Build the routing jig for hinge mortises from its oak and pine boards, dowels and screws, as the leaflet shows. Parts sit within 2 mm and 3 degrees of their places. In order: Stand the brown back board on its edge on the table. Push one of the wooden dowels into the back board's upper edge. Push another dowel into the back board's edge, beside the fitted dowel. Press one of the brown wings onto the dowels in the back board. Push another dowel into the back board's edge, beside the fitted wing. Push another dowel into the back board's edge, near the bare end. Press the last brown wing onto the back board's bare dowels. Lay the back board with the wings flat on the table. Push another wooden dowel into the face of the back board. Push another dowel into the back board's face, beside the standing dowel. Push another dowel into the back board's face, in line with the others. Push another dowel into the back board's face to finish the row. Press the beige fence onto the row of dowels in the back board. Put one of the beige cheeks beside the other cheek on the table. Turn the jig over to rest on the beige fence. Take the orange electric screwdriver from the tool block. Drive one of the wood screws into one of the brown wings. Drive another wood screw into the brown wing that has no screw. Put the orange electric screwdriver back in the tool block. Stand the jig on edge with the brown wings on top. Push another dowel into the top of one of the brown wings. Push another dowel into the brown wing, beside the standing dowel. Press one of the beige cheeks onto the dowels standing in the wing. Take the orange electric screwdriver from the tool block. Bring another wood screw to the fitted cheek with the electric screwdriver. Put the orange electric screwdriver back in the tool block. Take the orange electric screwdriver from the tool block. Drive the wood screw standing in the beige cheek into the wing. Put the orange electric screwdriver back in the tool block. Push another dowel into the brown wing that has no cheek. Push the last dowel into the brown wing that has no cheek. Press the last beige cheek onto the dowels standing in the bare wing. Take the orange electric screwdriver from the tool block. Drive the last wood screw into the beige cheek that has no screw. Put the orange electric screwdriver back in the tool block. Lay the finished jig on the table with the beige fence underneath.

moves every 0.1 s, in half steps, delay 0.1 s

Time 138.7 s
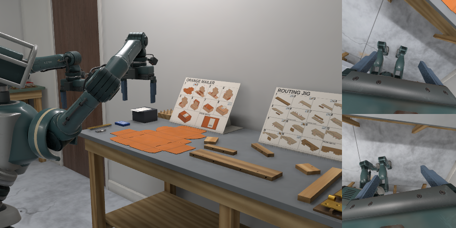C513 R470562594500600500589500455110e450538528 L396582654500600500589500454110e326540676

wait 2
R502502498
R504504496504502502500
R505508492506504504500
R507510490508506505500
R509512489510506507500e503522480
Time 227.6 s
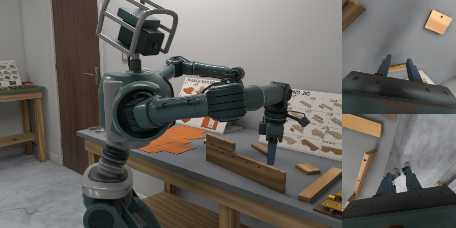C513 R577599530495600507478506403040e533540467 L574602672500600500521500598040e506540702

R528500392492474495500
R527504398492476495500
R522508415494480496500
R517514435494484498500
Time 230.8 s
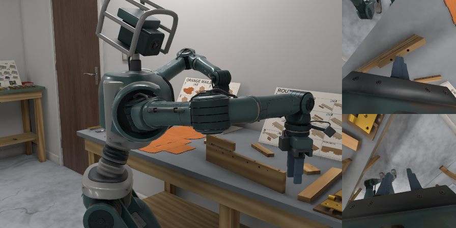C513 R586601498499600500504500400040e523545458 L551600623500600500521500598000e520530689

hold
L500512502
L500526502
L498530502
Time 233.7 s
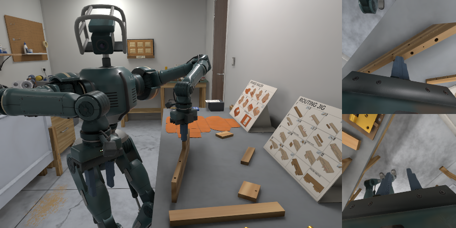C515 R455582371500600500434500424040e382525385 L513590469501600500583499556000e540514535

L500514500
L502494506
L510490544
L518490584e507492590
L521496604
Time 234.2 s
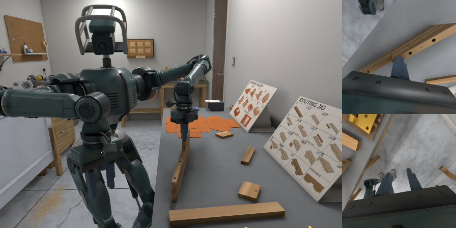C515 R455582370500600500434500425040e382525385 L514589472500600501583500556000e540513539

L521498604
L521498607
L519500598
L512510565
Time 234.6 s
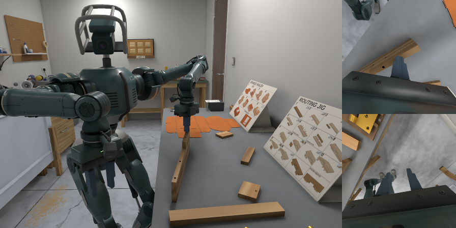C515 R455582371500600500434500424040e382525385 L518588494500600500583500556000e540516564

L505522522
L501528502
L502530499
L502532499
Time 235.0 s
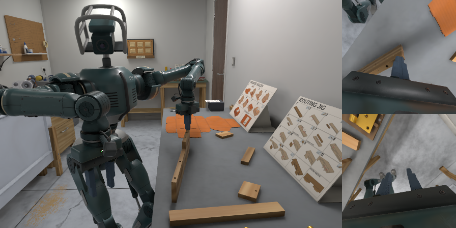C515 R455582371500600500434500424040e382525385 L519589503500600500583500556000e538519574

hold
hold
L500530497
L500520497
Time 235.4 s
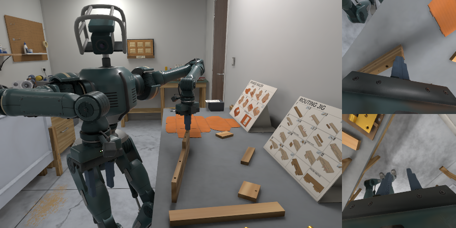C515 R455582371500600500434500424040e382525385 L519590503501600500583500556000e539519573

L500510497e500498497
L500508497e499494496
hold
hold
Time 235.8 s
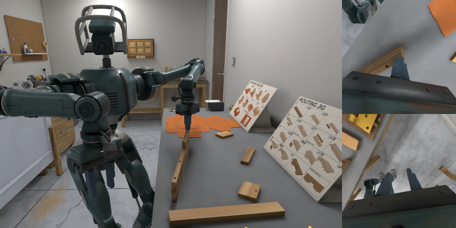C515 R455582371500600500434500425040e382526385 L519590503500600500583500556000e538519573

hold
L500486497
L500466497
L502454499
L500458500
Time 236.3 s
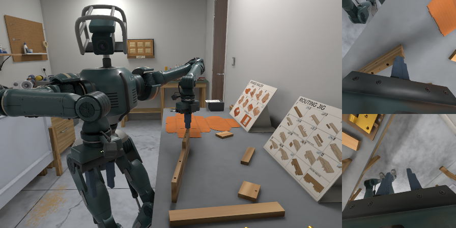C515 R455582371500600500434500425040e382525385 L519586502500600500583500556000e538517574

L500476500
L500492500
hold
hold
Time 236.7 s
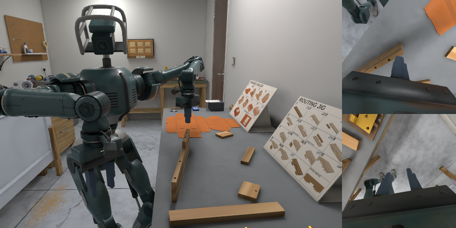C515 R455582371500600500434500424040e382525385 L519581502500600500583500556000e537516575

B499501500
B496503499
B493506497
B489510495
B484514493
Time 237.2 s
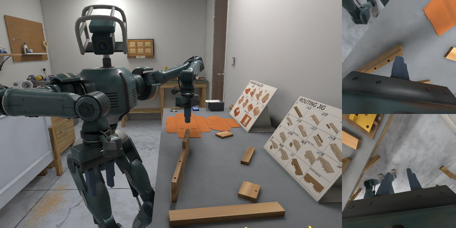C515 R454582372500600500434500425040e381525387 L519581504500600500583500556000e537516576

B480517492
B477520490
B474523489
B470526488
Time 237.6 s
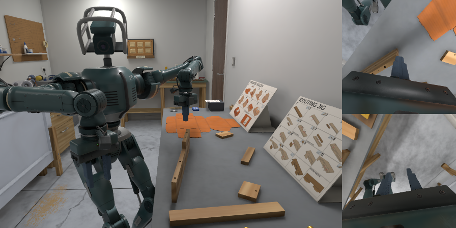C515 R450582382500600500432500426040e377525398 L517581512500600500584500554000e537516584

B467529487
B465531485
B463533484
B460535483
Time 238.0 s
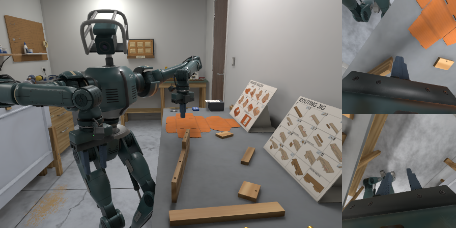C515 R442582399500600500430500429040e369525418 L514581526500600500586500550000e537516597

B458537482
B457539481
B456540481
B455540481
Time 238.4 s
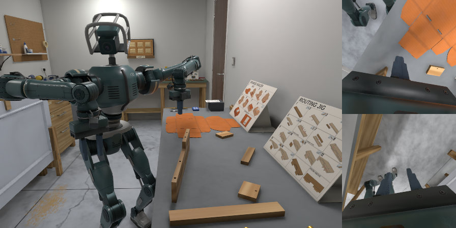C515 R432582421500600500426500433040e361525444 L512581544500600500589500546000e538516614

B454541481
B454541481
B454541480
B455540480
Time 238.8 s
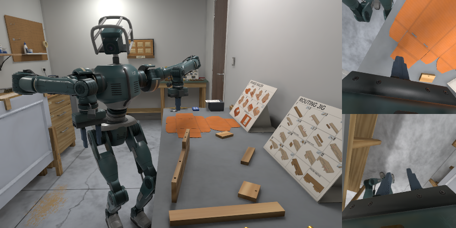C515 R425582443500600500423500437040e354525473 L510581562500600500591500541000e540516633

B455540481
B456539482
B457538482
B459536483
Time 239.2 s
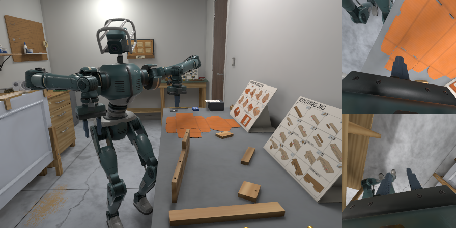C515 R417582468500600500419500441040e348525502 L509581582500600500593500536000e543516651

B461535483
B464532485
B466530486
B468527487
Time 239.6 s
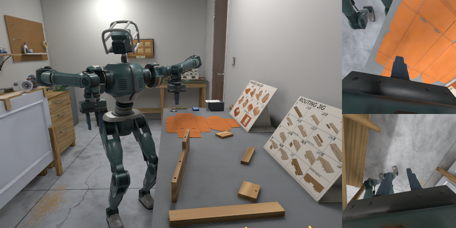C515 R412582491500600500416500445040e345525527 L509581600500600500595500531000e546516667

B472525488
B476522489
B479519491
B482515493
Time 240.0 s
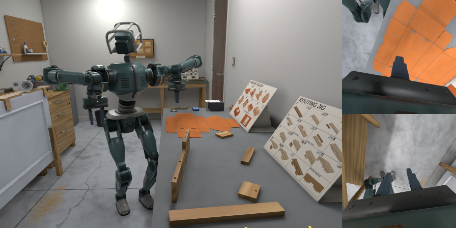C515 R408582510500600500414500449040e343525546 L510581615500600500596500527000e549516678

B486512494
B490508496
B494505498
hold
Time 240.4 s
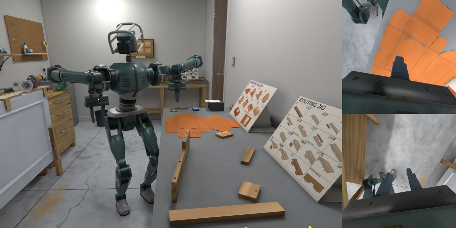C515 R407582518500600500413500450040e342525556 L510581621500600500597500526000e551516684

hold
hold
hold
hold
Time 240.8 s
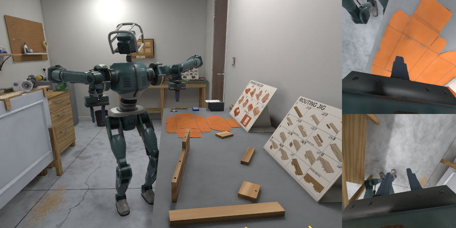C515 R407582519500600500413500450040e342525557 L511581622500600500597500526000e551516685

L511486494500488500520
L521470488499476498500
L534452482497462497500
L543440477497452497500
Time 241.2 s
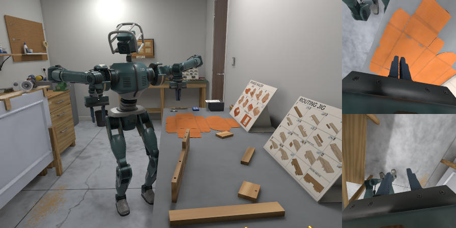C515 R407582519500600500413500450040e342525557 L513578621500600500594500534009e551515685

L554428471496442495500
L558420467496436495500
L564416468495432497500e486464496
L568420472495432497500
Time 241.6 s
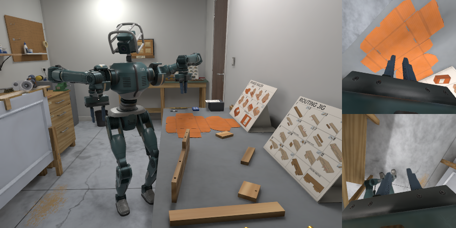C515 R407582519500600500413500450040e342525557 L522565616503600498577499563020e549511686

L579434486493432495500
L590454506493432495500
L595488530492432496500
L594514547490432498500
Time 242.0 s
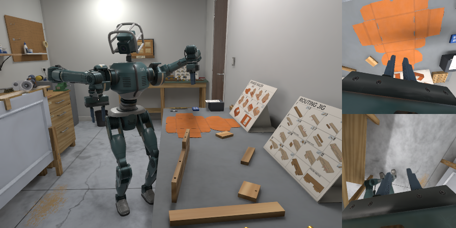C515 R407582519500600500413500450040e342525557 L537550612507600496537501593020e548507688

L590530555490432498500
L588536559490430498500e503544563
L585538559490432498500
L584538560489434499500
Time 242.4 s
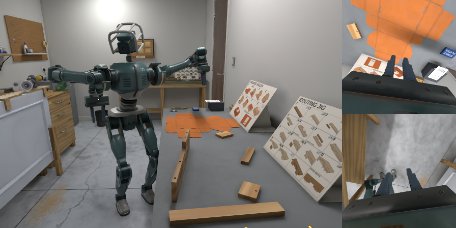C515 R407582519500600500413500450040e342525557 L557553622511599494488507599020e549516700

L585538562489432499500
L585538559489432499500
L584536558487434500500
L585536559487434500500
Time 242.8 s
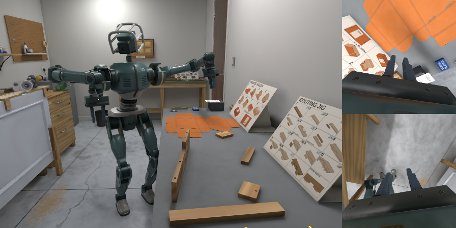C515 R407582519500600500413500450040e342525557 L577562637515599493437516576020e548527711

L585536562484434500500
L585538559484434500500
L585538559484434500500
L585536559484434500500
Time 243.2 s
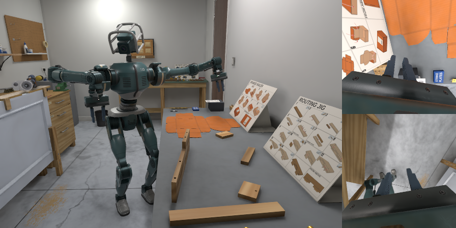C515 R407582519500600500413500450040e342525557 L592569648519598490411521541020e546535717

L585536559483432501500
L584536558481434503500
L585536559481434503500
L585536559481434503500
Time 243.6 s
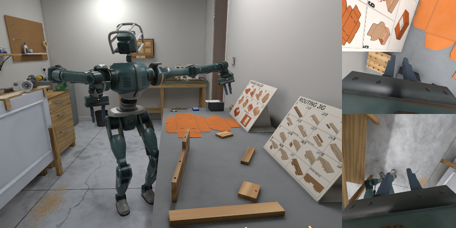C515 R407582519500600500413500450040e342525557 L612578662523597488403521486020e545537719

L584536558481434503500
L584536558480436504500
L580540553478438502500
L574544548480440501500
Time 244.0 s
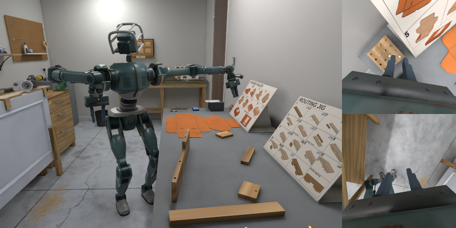C515 R407582519500600500413500450040e342525557 L630586676526596487421513439020e548535714

L555550532483448501500
L535552518486460501500
L517550504488472502500
L506540501493484501500
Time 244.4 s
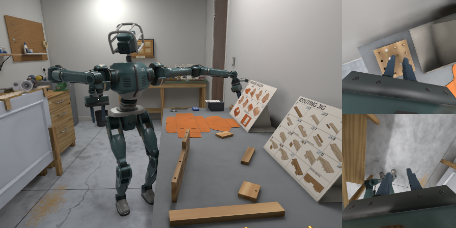C515 R407582519500600500413500450040e342525557 L642596684530594486450503414020e551535703

L502522499
hold
hold
hold
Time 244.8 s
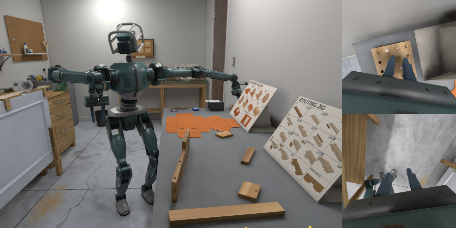C515 R407582519500600500413500450040e342525557 L642602684531594485456500410020e552538702

hold
hold
L500514497
L500526497
L500532497
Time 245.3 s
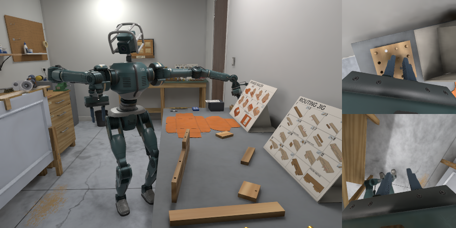C515 R407582519500600500413500450040e342525557 L642603683531594485456500410020e552538701

L500526500
L500516500
hold
hold
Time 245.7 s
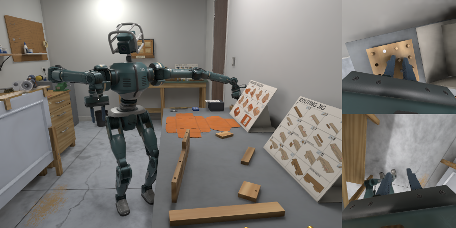C515 R407582519500600500413500450040e342525557 L642608683531594485456500410020e553540699

L500500500500498500480
hold
hold
hold
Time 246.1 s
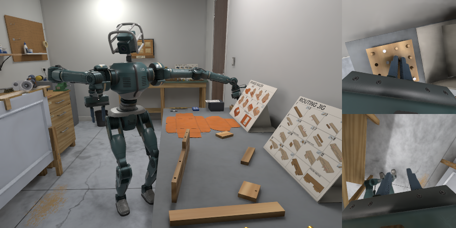C515 R407582519500600500413500450040e342525557 L642608683531594485457500410007e553540699

hold
hold
L500470500
L500444500502502499500
L498446501503512497500
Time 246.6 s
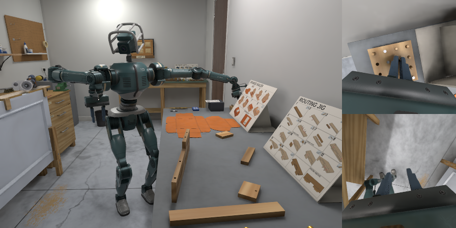C515 R407582519500600500413500450040e342525557 L643604683531594485457500410006e552539700

L499464498506522498500
L499468498512534495500
L497462497515548493500
L495450497518562490500
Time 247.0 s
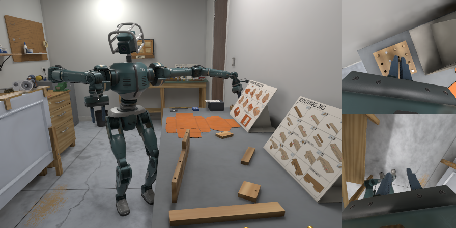C515 R407582519500600500413500450040e342525557 L642595683531594485440507420006e552536703

L492444494521572488500
L489438486524582485500
L486434486525586487500
L484432484527588485500
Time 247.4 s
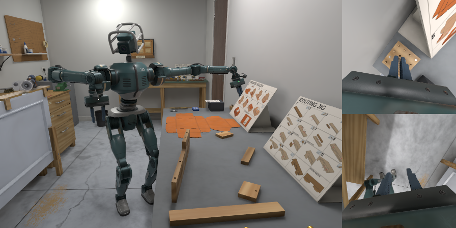C515 R407582519500600500413500450040e342525557 L640583681530594483409523466006e551533706

L483434483526588484500
L483434483526590484500
L483434483526590484500
L481434480526590484500
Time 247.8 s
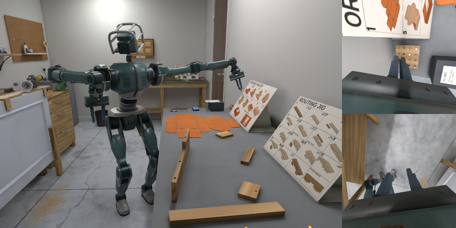C515 R407582519500600500413500450040e342525557 L637569678528594482411533532006e550530708

L479436478526590484500e495476497
L474442475524590482500e497478503
L469446469524592482500
L461458462524590482500
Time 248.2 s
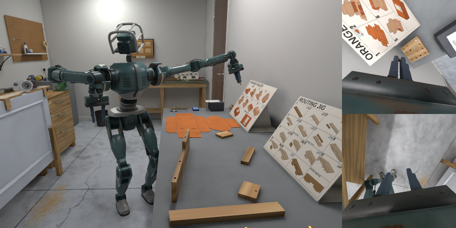C515 R407582519500600500413500450040e342525557 L632555673527594480455530584006e549526707

L456468456524590482500
L450480453523592481500
L449490451522590482500
L449496448522590482500
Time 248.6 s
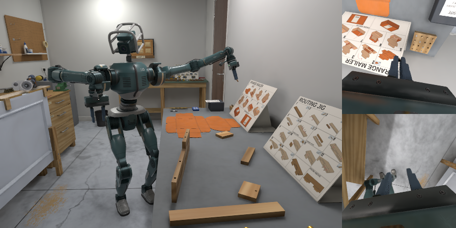C515 R407582519500600500413500450040e342525557 L622549663527594479521515597006e548526710

L451500450523590484500
L449500448523590481500
L448500450522590479500
L448500450520590481500e497496505
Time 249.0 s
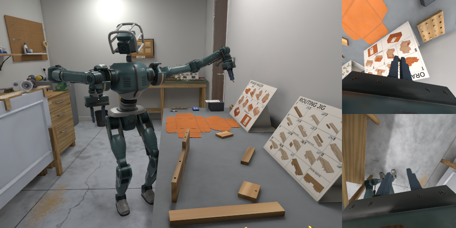C515 R407582519500600500413500450040e342525557 L612549652525594478577494564006e548528711

L448500450520590481500
L449502448520590481500
L451510450520590481500
L452518451520592481500
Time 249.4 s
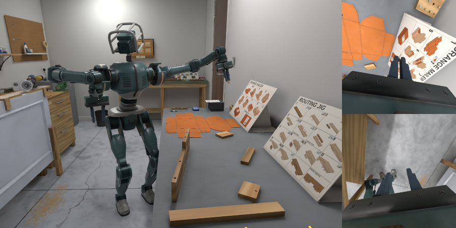C515 R407582519500600500413500450040e342525557 L603549643524594477597478511006e548527711

L455530455521590478500
L460542461521590478500
L468552467519590479500
L475560474518590478500
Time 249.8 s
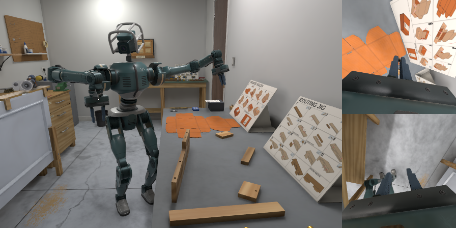C515 R407582519500600500413500450040e342525557 L592557632523594476572467439006e549528710

L479564478518590478500
L480566483519592476500
L483566483518590478500e497504505
L483566483516588476500
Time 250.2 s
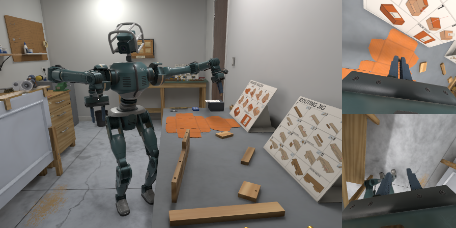C515 R407582519500600500413500450040e342525557 L588570628521594474513471405006e549531711

L483564483516588476500
L483564486518586478500
L486558486515580477500
L489550486512570480500
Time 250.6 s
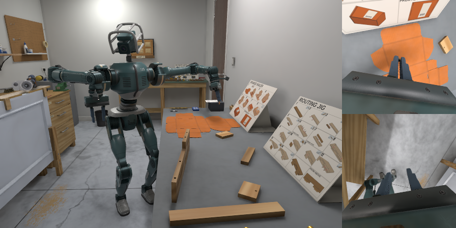C515 R407582519500600500413500450040e342525557 L584584624520594473450486415006e549532711

L488542489510556484500
L491532492508544488500
L495524494505532491500
L497512497503518495500
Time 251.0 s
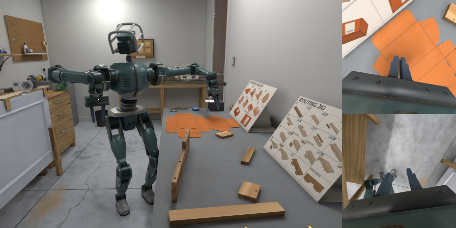C515 R407582519500600500413500450040e342525557 L582592622519594472420498440006e549533709

hold
hold
hold
B501499500
B504497502
